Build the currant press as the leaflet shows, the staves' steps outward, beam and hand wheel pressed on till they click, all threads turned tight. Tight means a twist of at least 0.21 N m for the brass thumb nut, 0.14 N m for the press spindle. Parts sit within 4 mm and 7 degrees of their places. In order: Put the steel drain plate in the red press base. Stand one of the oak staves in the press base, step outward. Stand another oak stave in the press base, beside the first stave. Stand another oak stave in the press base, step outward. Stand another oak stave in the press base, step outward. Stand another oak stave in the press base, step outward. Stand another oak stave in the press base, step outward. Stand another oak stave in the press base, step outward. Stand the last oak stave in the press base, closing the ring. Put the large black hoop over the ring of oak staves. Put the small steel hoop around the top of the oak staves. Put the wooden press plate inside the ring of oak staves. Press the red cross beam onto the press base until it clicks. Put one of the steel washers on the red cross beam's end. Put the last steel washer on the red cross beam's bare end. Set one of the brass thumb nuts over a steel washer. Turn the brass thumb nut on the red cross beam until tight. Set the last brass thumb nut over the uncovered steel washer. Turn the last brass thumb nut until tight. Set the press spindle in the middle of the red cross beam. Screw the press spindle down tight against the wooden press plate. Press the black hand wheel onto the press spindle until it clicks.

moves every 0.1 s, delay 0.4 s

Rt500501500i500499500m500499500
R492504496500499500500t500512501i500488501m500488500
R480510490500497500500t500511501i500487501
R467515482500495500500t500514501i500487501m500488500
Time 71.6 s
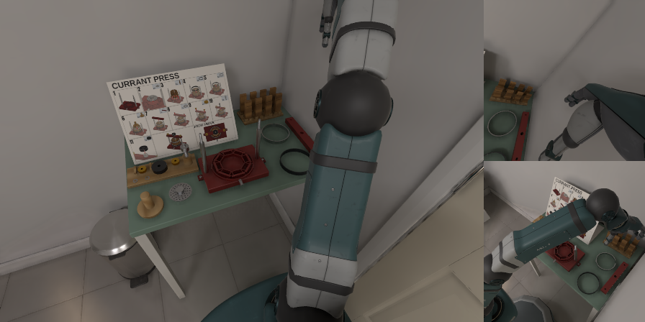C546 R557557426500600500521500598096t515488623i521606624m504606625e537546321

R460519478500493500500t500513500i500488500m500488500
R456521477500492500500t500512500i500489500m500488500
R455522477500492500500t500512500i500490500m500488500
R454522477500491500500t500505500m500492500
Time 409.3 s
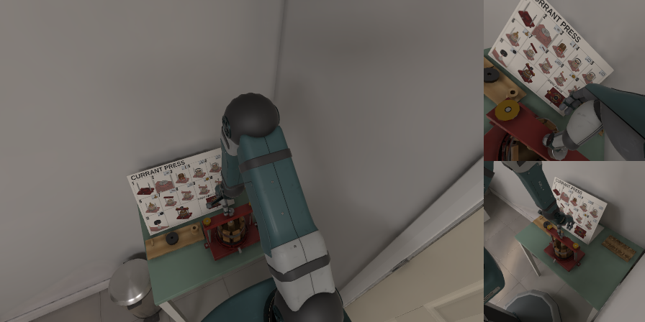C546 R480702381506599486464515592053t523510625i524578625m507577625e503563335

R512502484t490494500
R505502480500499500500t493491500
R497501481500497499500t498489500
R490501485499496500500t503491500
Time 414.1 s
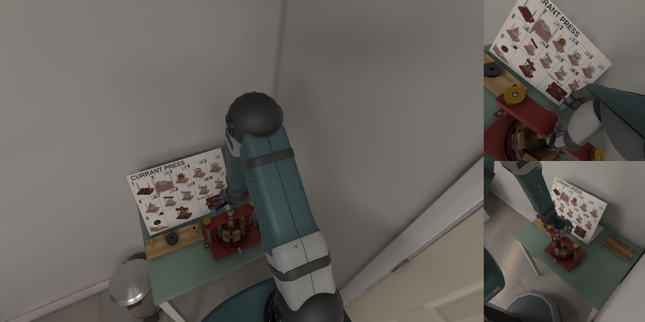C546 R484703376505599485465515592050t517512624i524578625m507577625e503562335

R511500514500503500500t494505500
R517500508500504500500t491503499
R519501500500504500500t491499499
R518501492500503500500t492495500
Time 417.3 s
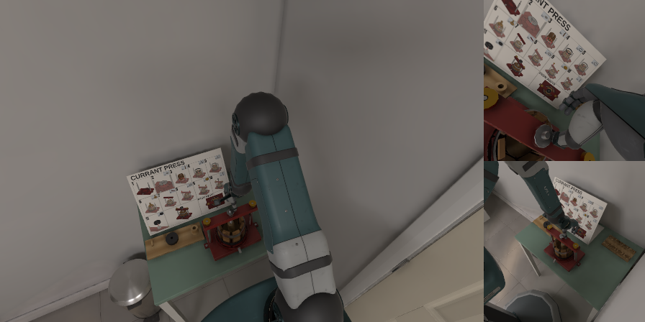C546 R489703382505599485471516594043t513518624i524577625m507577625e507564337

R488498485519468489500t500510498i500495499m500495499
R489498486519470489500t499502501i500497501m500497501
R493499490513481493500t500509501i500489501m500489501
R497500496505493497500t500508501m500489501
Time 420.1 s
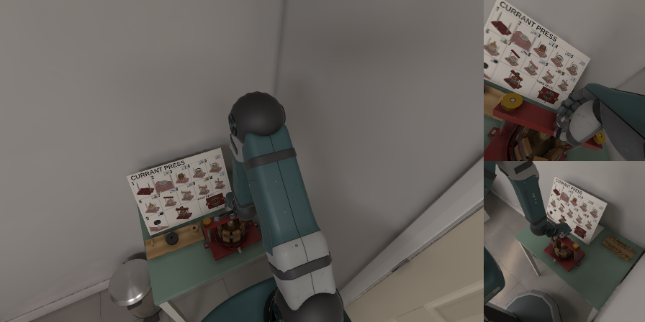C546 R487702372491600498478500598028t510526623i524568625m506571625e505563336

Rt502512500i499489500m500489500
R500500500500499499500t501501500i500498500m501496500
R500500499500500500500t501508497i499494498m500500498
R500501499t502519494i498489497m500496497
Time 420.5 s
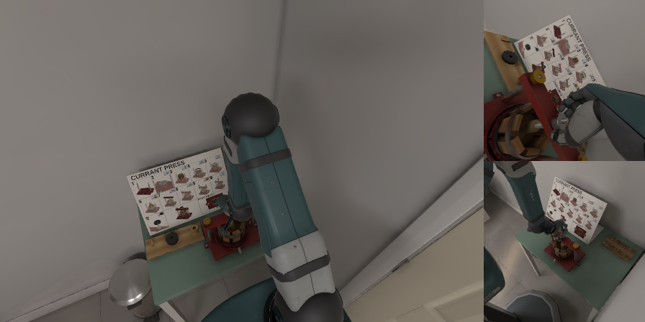C546 R486702372520596518434500575032t514524624i524570626m506571625e502562335

Rt503529489i498484495m499490495
hold
R500500500499502501500t503528490i498482495m500489496
R501500502493515509500m500490496
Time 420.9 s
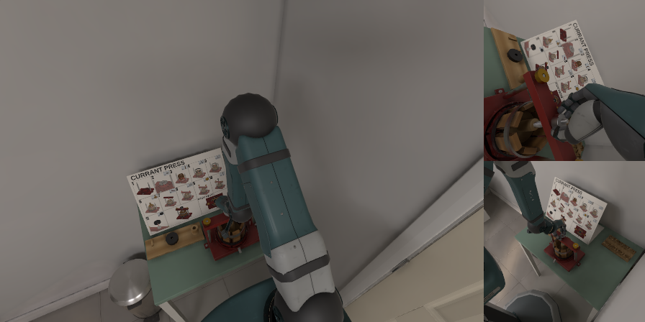C546 R486702372521596520431500573026t515527624i524569626m506567625e501563334

R503499503487529517500
R504499503487536522500
R504499502490537524500
R504500501493537526500t509527490i499488496m499488496
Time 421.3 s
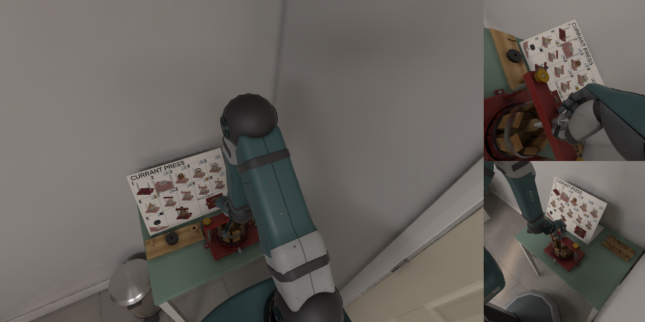C546 R486702372519596518434499575024t514528624i524569626m506566624e501563335

R505500500496534525500t513526490m499487495
R505500500498522517500
Rt516525491i497490496m500485494
R501501500500502501500
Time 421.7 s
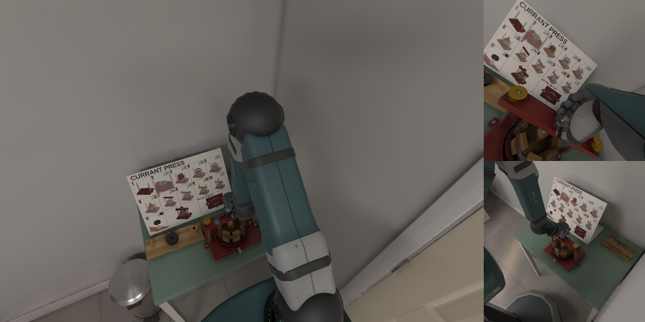C546 R486702372490600499479499598021t507530623i524564625m506568624e504562335

Rt518525491i497489496
hold
hold
R501500501t509513497i498494498m499492498
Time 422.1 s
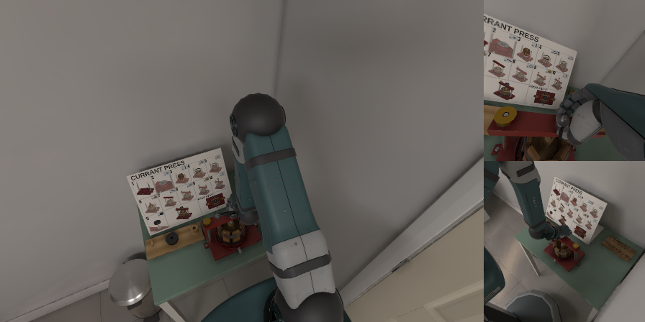C546 R486702372471596501504500600020t506531622i525564625m507568625e505564337

Rt499500500i500499500m500499500
Rt499498500i500502500m500502500
R502500501t500497500i500504500m500504500
Rt503491500i500509500m500509500
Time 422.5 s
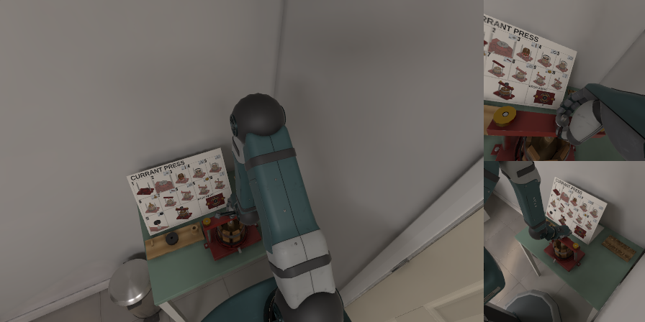C546 R486702372471596502504500600020t508531623i525564625m507568625e505564337

Rt506489501i499509500m500510501
Rt507492501i499506500m499510501
Rt505497501i499502500m499503500
R500498501m499496500
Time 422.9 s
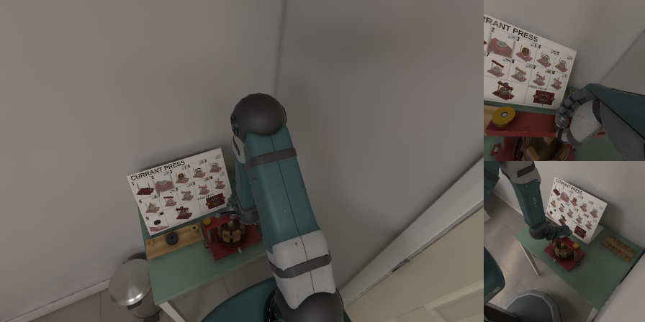C546 R487702372471596502505500600027t507527623i525568625m507571625e506564337

R496488502500499500500t502501500i500499500m500494500
R490479504500497499500t501493500i500507500m500503500
R473485509500492498500t501486500i500513500m500512500
R457498516500488498500
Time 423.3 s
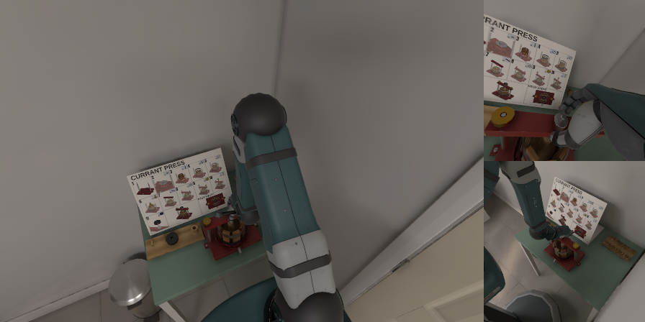C546 R487702372471596502505500600044t514519624i524575625m506580625e506564337

R448510520500487497500
R447516520501487498500i500503500
R448518517501488498500
R448519515501488498500
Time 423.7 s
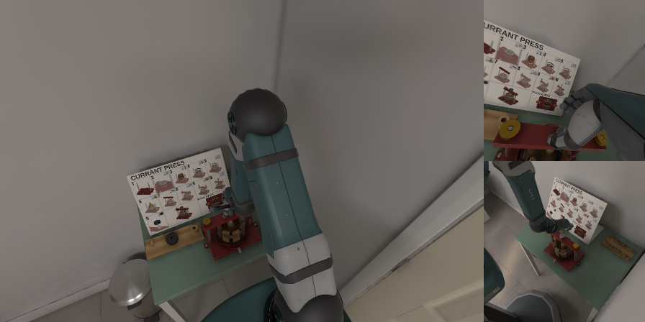C546 R479696376473596500497500600058t515510624i524584625m506584625e504559333

R448521511501488497500
R448523506501487497500
R450525497502486497500
R452527487502486497500
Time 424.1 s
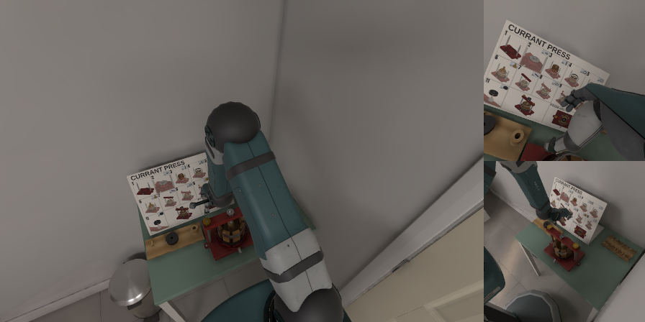C546 R458703383477597495479500598068t515505624i524588625m506588625e494567335

R459529476502486497500
R466530467502485497500
R471532463502486497500
R476534465502488497500
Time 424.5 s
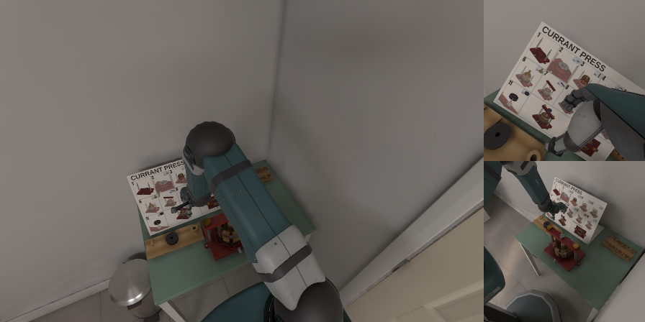C546 R438713384483598493461500592068t515505624i524588625m506588625e482579336

R483533476501491498500
R491529486501495499500
R496517494
hold
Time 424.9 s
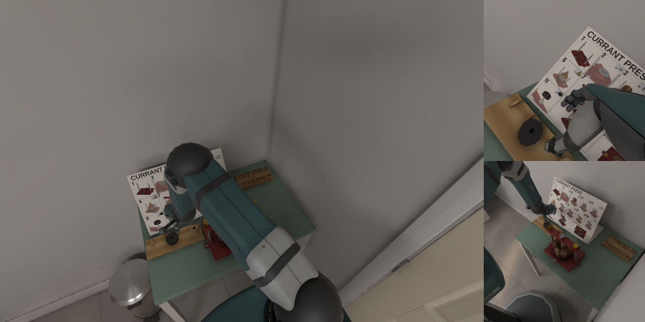C546 R424726372490599493443500582068t515505624i524588625m506588625e471590332

hold
hold
hold
hold
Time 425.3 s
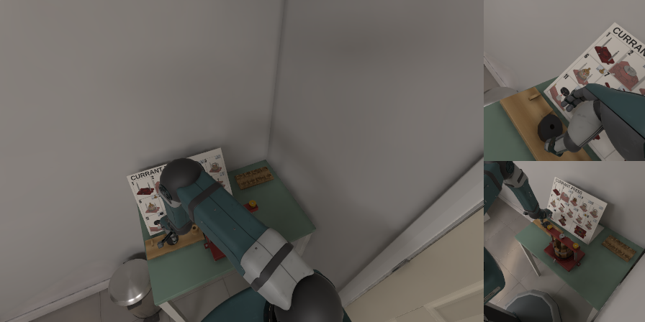C546 R421736366492599494437500578068t515505624i524588625m506588625e466600331

R500500499
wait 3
R501508500
R501516500
R501519500
R500518501
R500515500
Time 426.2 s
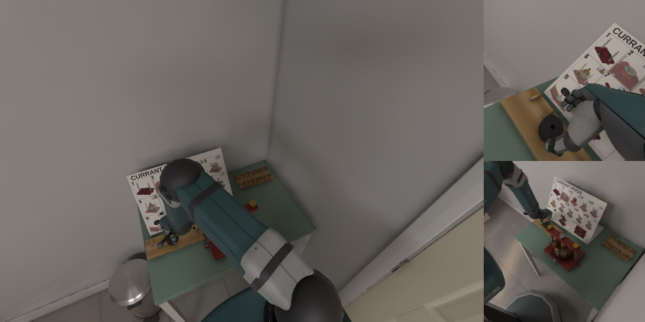C546 R421736366492599493438500578068t515505624i524588625m506588625e466600331

R501511500
R500505500
hold
R500500500
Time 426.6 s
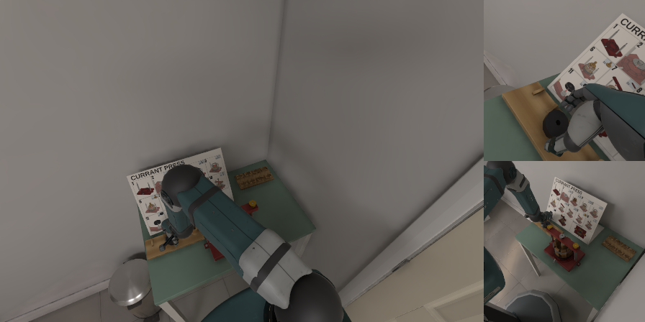C546 R421743366492599493438500578068t515505624i524588625m506588625e465606331

Rt500507500i500494500m500494500
Rt500513500i500488500m500488500
Rt500513500i500488500m500488500
Rt500511500i500488500m500488500
Rt500503500i500499500m500498500
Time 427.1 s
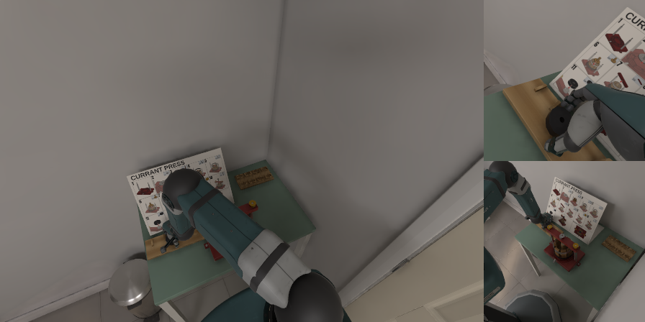C546 R421746366492599494438500578068t515505624i524588625m506588625e465609332

Rt501516498i499494499m500493498
Rt502529494i499489498m500488496
Rt503532492i499486497m500485495
Rt503534491i498483497m500482495
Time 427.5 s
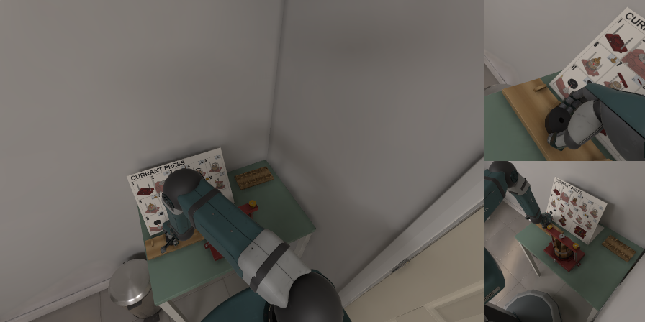C546 R421746366492599494438500578049t515514625i524577626m506578626e465609332

Ri498482496
hold
hold
hold
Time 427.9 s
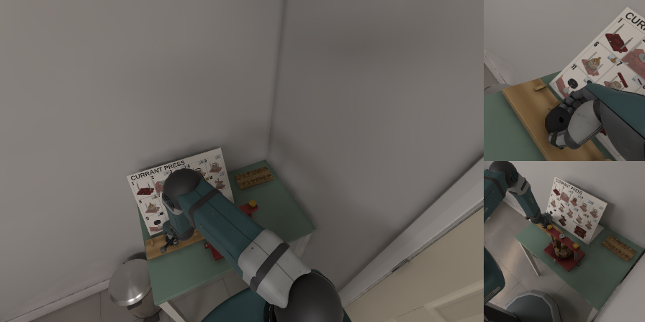C546 R421746366492599494438500578046t515516624i524576625m506578625e465609332

R501485501
R503469502500501500500
R509457507500502500500
R517452512500504500500
R525454519500506500500
R531458523499508500500
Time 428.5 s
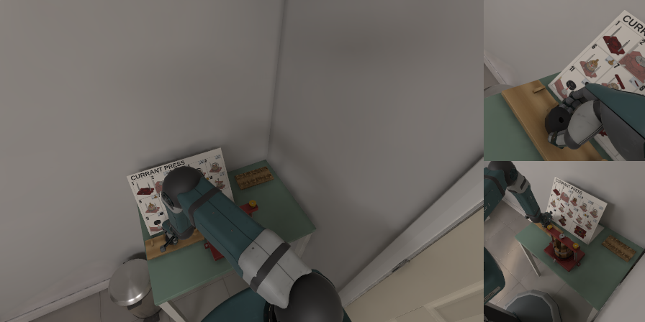C546 R421742366492599494438500578045t515516625i524576625m506577625e465607332

R536463523499509500500
R540466520500509500500
R545468514500509499500
R548469508500509499500
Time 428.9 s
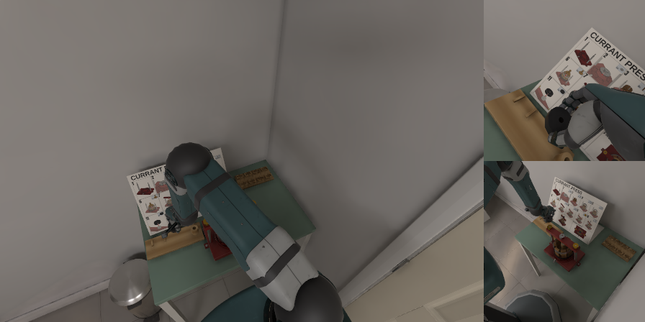C546 R429723372491599495443499582045t515516625i524576625m506577625e471590332

R550471502500509500500
R551473497500509500500
R552474493500509499500
R552475491499509499500
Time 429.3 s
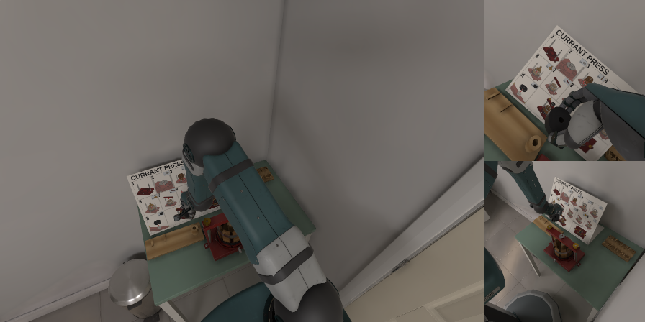C546 R446708379490599495455500589045t515516625i524576625m506577625e483575334

R552477489499510500500
R550480489500510500500
R540489491500508500500
R528499494500506499500
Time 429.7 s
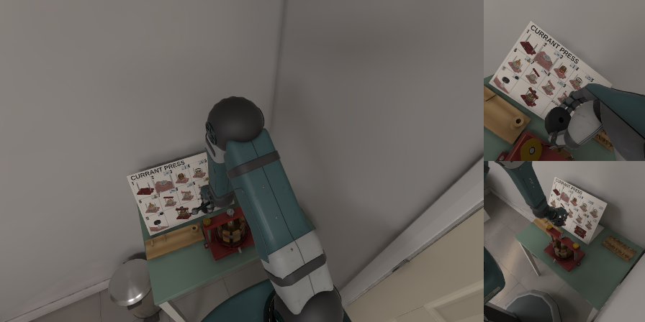C546 R467697377490599497467499594045t515516625i524576625m506577625e495562331

R515506498
R506508500
R502506501
Rt504534490
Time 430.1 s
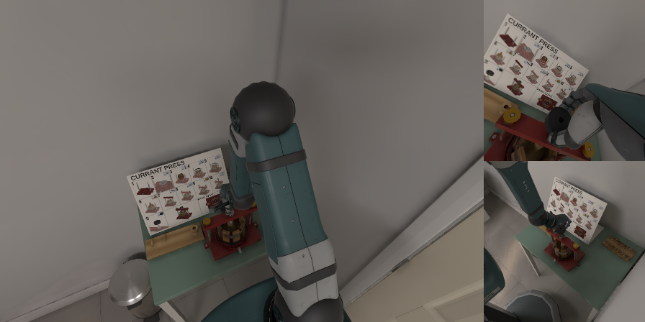C546 R484690373489599498480500598045t515516625i524576625m506577625e506553327

hold
hold
hold
hold
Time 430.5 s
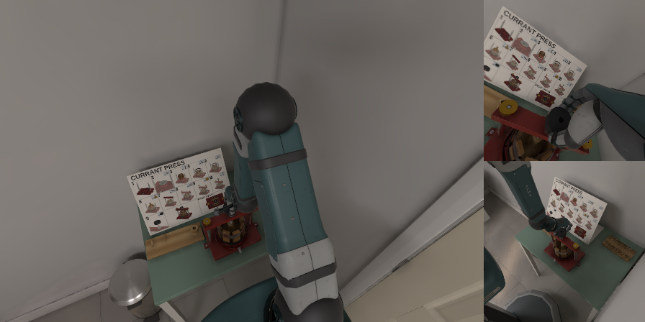C546 R487693373490599498481500598045t515516625i524576625m506577625e508555329

hold
R500504500
R500508500499499499500
R500509500
R500508500
hold
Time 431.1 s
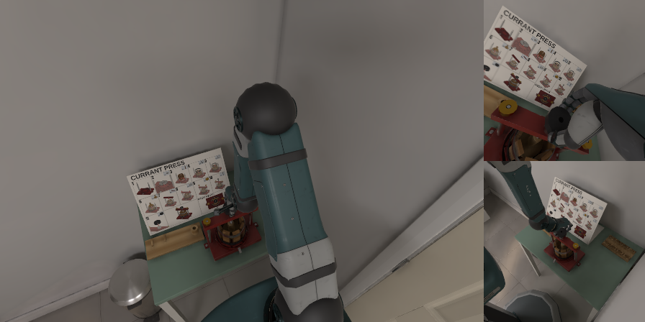C546 R487693373490599498481500598045t516516624i524576625m506577625e508555329

hold
R500500500
hold
R500501500
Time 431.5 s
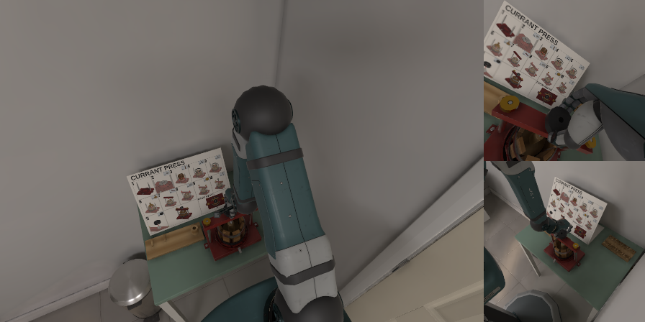C546 R487697373491600497480501598045t516516624i524576625m506577625e507557331

R500503500
R500506500
R500508500
R500509499
R500512499
R500514499
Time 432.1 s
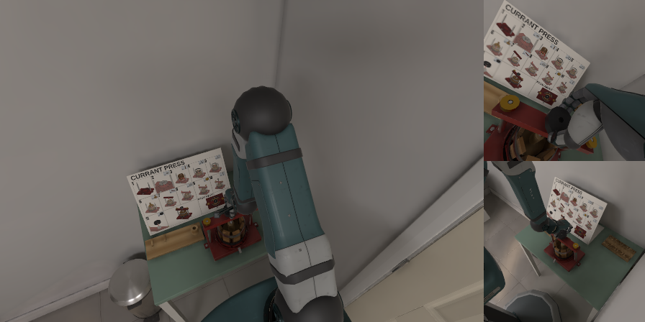C546 R487697373491600497480501598045t516516624i524576625m506577625e506558332

R500514499
R500512499
R500507499
R500503499
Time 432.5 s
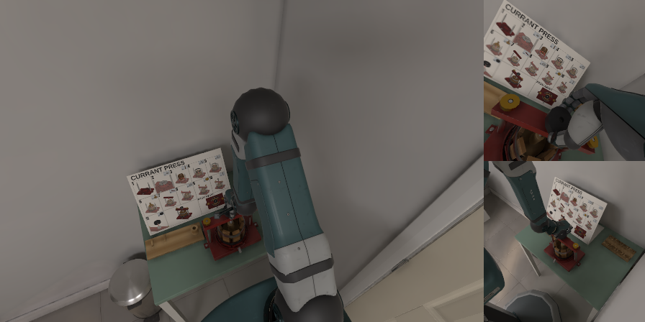C546 R487698373490599498480500598045t516516624i524575625m506577625e506559334

R500499499
R500496499
R500496499
hold
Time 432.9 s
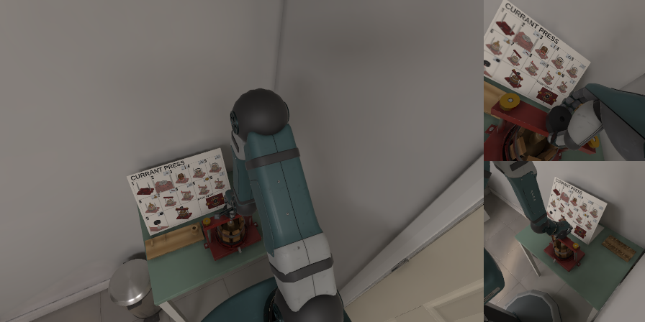C546 R487699373490600498480500598045t516516624i525575625m506576624e506560334

hold
hold
hold
R500504499
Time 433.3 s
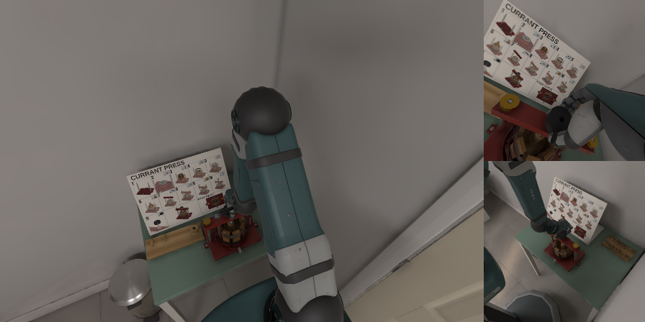C546 R487697373491600497480501598045t515516624i525576625m506576625e506558332

R500508499
R500510500
R500511499
R500515499
R500518499
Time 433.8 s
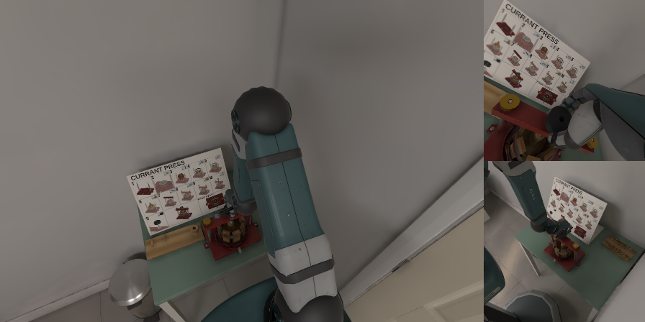C546 R487698373491600497480501598045t515516624i525576625m506576625e506559333

hold
hold
R499498502t503529491i498486497m500490498
R499492502
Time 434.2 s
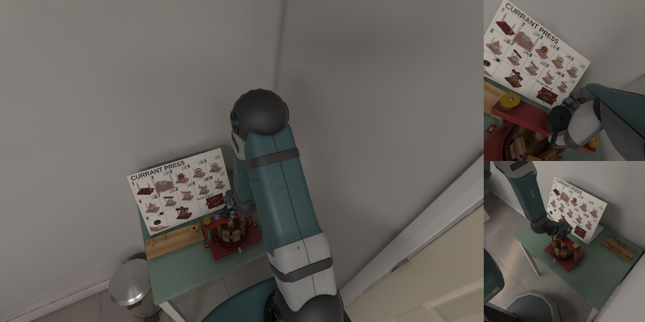C546 R487699374490600499480500598045t515516624i525576625m506576624e505561335

R498487502
R498484502
R499487502
Rt502515496i499490499m499492497
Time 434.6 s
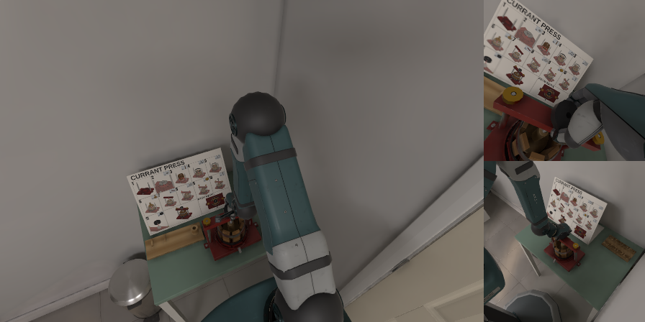C546 R488703372491600497480501598029t515524623i524569624m506567623e505563336

Rt502507499i500495500m500501501
Rt501499501i500498501m500506503
Rt501495502i500500501m501509504
hold
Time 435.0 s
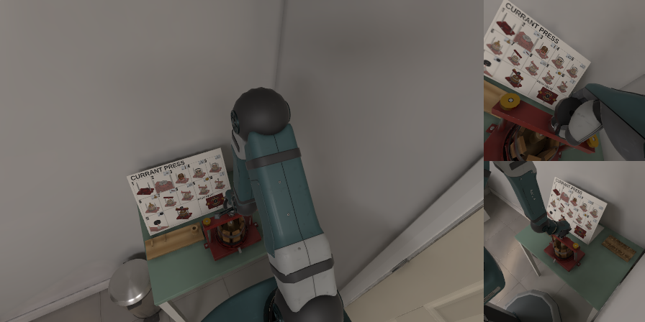C546 R487698373491600497480501598013t515534621i523565623m506559621e506559333

hold
R500503500
R500507500t500503500i500498500m500499500
R500508500t500502500
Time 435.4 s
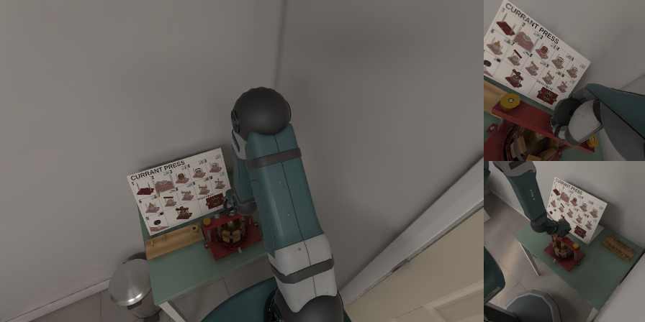C546 R487698373491600497480501598021t515528623i524567625m506562623e506559333

R500509500
R500509500i500499500m500500501
R500509500
R500509500t500501500
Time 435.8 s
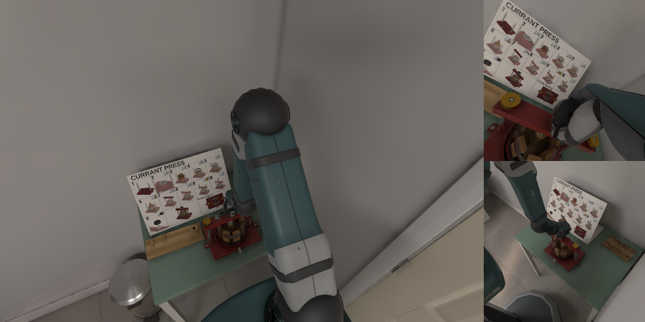C546 R487699373491600497480501598026t515526624i524567625m507566625e506560334

R500511499m500501501
R500511498
R500509497
R500504497
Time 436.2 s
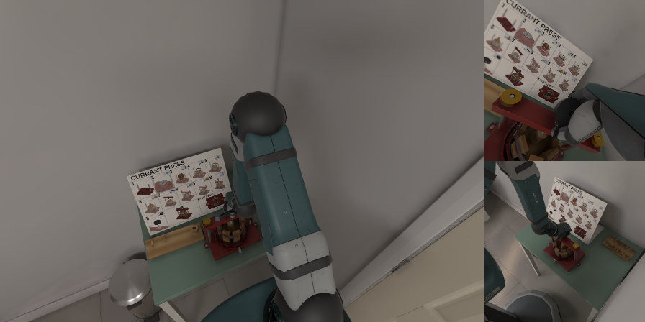C546 R487702373491600498480500598026t515525624i524567625m507565624e505563336

R500500497
R500496498499500500500
R500492498
R500489499
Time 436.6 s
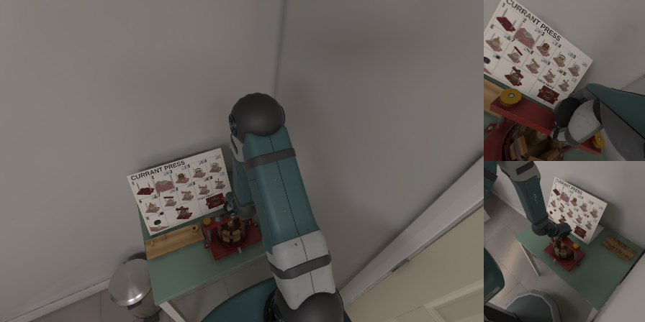C546 R487703374491600499480499598027t514523625i524566625m507564622e505564337

R500489500
R500493500
R500497500
hold
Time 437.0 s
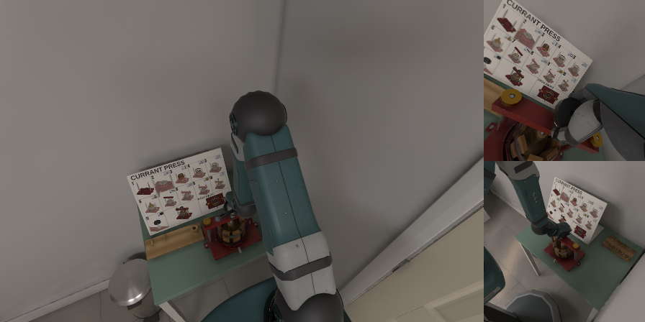C546 R487701373491600498480500598027t515525625i524567625m507566625e506561335

hold
hold
R500495500
R499490500
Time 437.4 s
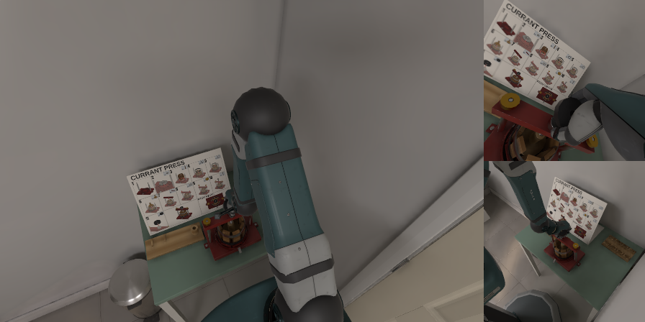C546 R487698373491600498480500598027t515525625i524567625m507566626e506559333

R494488498500498500500
R487489496500495499500
R476494494500492499500
R466498492500489499500
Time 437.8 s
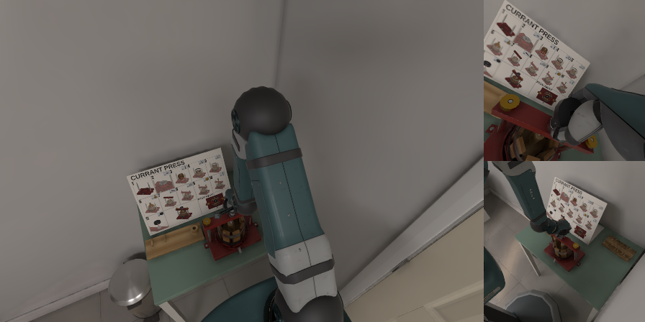C546 R487697373491600498480500598027t515525625i524567625m507566626e506558332

R462501491500488499500
R462502490501488499500
R462502487501487499500
R463502485501487499500
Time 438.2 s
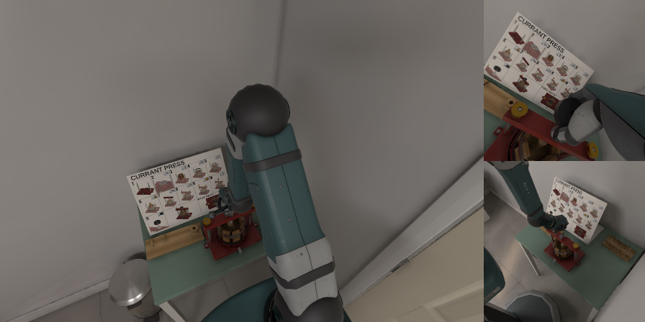C546 R480693371492600497472500596027t515525625i524567625m507566626e505555328

R464502482501488499500
R466503479501488499500
R468503476501488499500
R469503474501488499500
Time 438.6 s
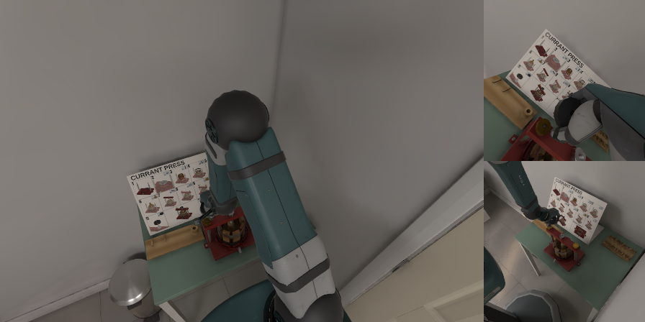C546 R465694366495600497455500589027t515525625i524567625m507566626e496556325

R471504473501488499500
R474508472501488499500
R477516474501489499500
R480524478500491499500
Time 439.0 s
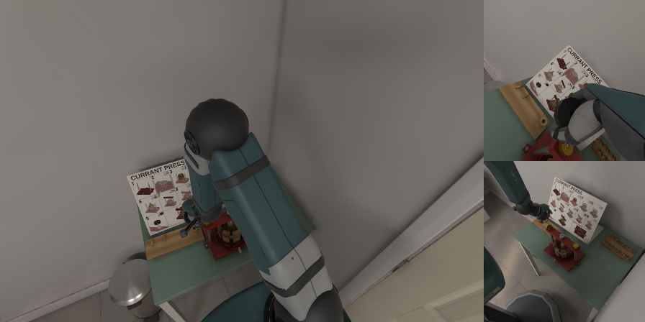C546 R452695358497600498440500580027t515525625i524567625m507566626e489557321

R485530485500494500500
R491534489500496500500
R496536494
R498538497
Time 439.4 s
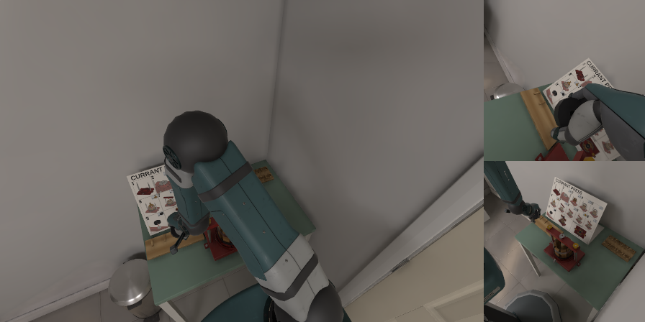C546 R442700348500600500427500569027t515525625i524567625m507566626e480560318

R499538499
R500538500
R500537500
R500537500
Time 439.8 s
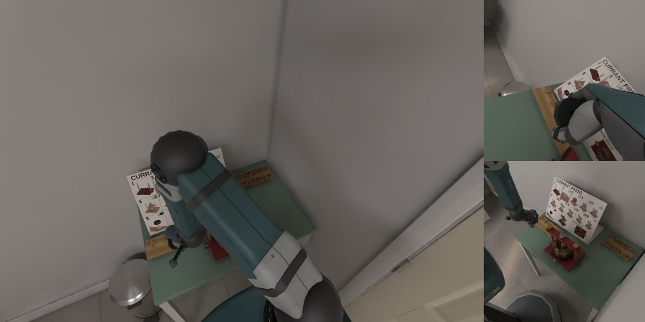C546 R438715344500600500424500565027t515525625i524567625m507566626e471572321

R500537500
R501536500
R501531500
R501524500
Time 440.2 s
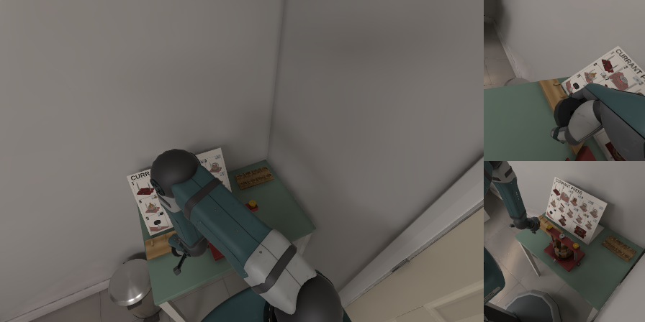C546 R438731344500600500424500565027t515525625i524567625m507566626e465588326

R500515500
R500510500
hold
hold
